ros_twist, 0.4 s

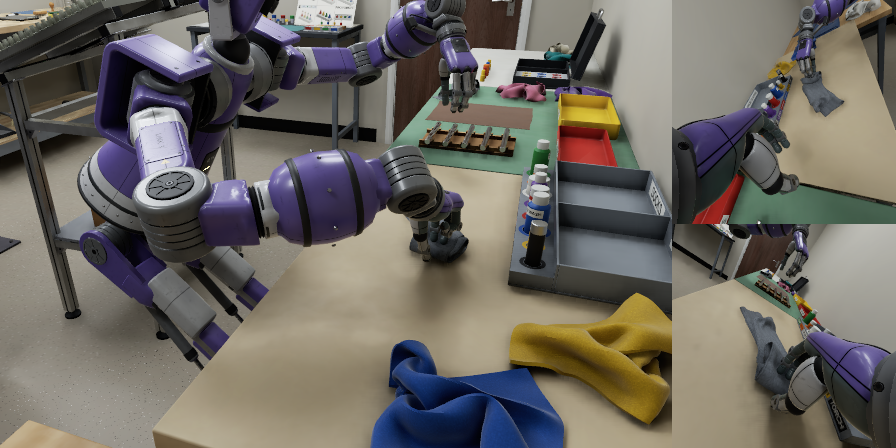R 553 -154 24, 6 22 -97, 24 94 23, 33, tips 15 23 125, 24 71 126, 6 71 125, -10 40 66. L 505 278 153, 0 0 -100, -57 82 0, 42, tips 15 -18 124, 24 -75 125, 6 -76 125, -10 -40 66. Base. Camera 665 -950 455, -30 84 -45, 94 33 0

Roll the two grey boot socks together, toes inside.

right_twist: {linear: {x: 0.000, y: 0.000, z: -0.005}, angular: {x: 0.00, y: 0.00, z: 0.00}}
right_gripper: {position: 0.027}
right_thumb: {thumb_x: 0.000, thumb_y: 0.013, thumb_z: 0.000}
right_index: {index_x: -0.001, index_y: -0.008, index_z: 0.000}
right_middle: {middle_x: 0.000, middle_y: -0.005, middle_z: 0.002}
right_ring: {ring_x: 0.000, ring_y: 0.000, ring_z: 0.000}
left_twist: {linear: {x: 0.000, y: 0.000, z: 0.000}, angular: {x: 0.00, y: 0.00, z: 0.00}}
left_gripper: {position: 0.042}
left_thumb: {thumb_x: 0.000, thumb_y: 0.000, thumb_z: 0.000}
left_index: {index_x: 0.000, index_y: 0.000, index_z: 0.000}
left_middle: {middle_x: 0.000, middle_y: 0.000, middle_z: 0.000}
left_ring: {ring_x: 0.000, ring_y: 0.000, ring_z: 0.000}
cmd_vel: {linear: {x: 0.000, y: 0.000}, angular: {z: 0.000}}
